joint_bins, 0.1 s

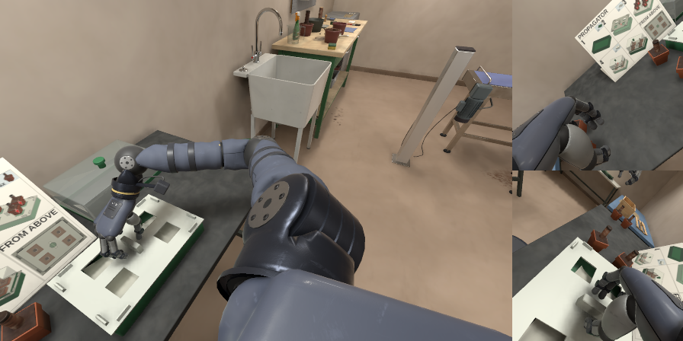R joints 41 60 -44 99 100 -71 -58, 475 -255 77, 0 4 -100, 13 99 4, 38, tips 15 20 124, 24 73 125, 6 73 125, -10 40 65, -21 39 59. L joints 84 88 -75 135 75 -65 36, 421 299 224, 0 0 -100, -97 26 0, 34, tips 15 -22 124, 24 -72 126, 6 -71 125, -10 -41 66, -21 -39 60. Torso joints 682. Base. Head -72 42. Camera 76 -79 600, 23 -70 -67, -95 -31 0

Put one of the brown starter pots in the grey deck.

131 128 128 137 124 131 145 103 128 128 128 128 128 128 128 128 128 128 128 128 128 128 128 128 128 128 128 128 128 128 91 128 128 128 128 128 128 128 128 128 128 128 128 128 128 128 128 128 128 128 128 128
